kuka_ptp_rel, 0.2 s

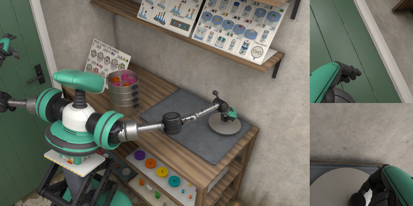R joints 119 59 -117 38 103 -48 29, 662 -641 874, 16 18 -97, 70 -71 -2, 15, tips 15 25 124, 15 65 125, 7 45 62, -10 42 56, -22 41 51. L joints 123 114 -6 120 88 -105 34, 150 471 1310, 72 30 -62, -45 -48 -75, 96, tips 15 12 123, 21 -106 124, 4 -106 125, -13 -107 122, -28 -104 102. Torso joints 144. Base. Camera -699 -896 2052, 68 38 -63, 49 -87 0

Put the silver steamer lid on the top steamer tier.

R: PTP_REL {A1 7.82, A2 1.37, A3 -4.25, A4 7.07, A5 -3.75, A6 -3.01, A7 5.88}
R: GRIP(0.3)
L: PTP_REL {A1 0.08, A2 -0.10, A3 -0.12, A4 0.07, A5 -0.09, A6 -0.05, A7 0.03}
